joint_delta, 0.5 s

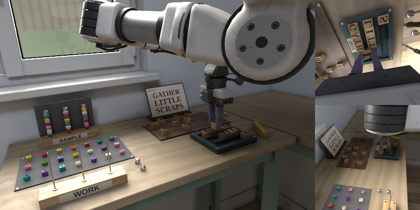R joints -9 100 103 124 89 75 -3, 496 -307 60, 1 1 -100, -94 35 0, 25. Torso joints 633. Base. Camera 129 339 336, 67 -69 -27, -72 -69 -6

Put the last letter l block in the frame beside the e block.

R490491524534528486473489 B500500500
